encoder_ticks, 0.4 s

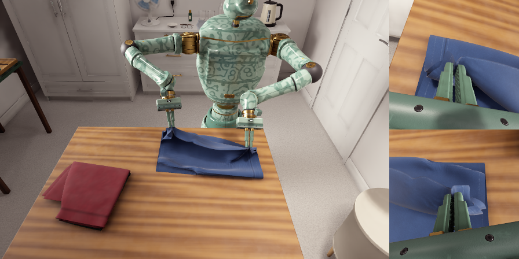R joints 109 74 -113 127 -151 54 -134, 536 -297 144, 69 16 -70, 22 -97 0, 4. L joints 102 20 -112 102 59 -82 126, 610 54 102, 74 -2 -68, 0 -100 3, 6. Torso joints 258. Base. Camera 1425 -153 866, -77 -3 -64, -4 100 0
3290,2895,767,3492,332,2662,519,4,3206,2270,778,3203,2718,1112,3478,6,258,0,0,2048

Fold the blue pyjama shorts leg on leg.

3357,2862,751,3456,390,2678,500,5,3226,2268,781,3187,2738,1128,3455,7,258,0,0,2048
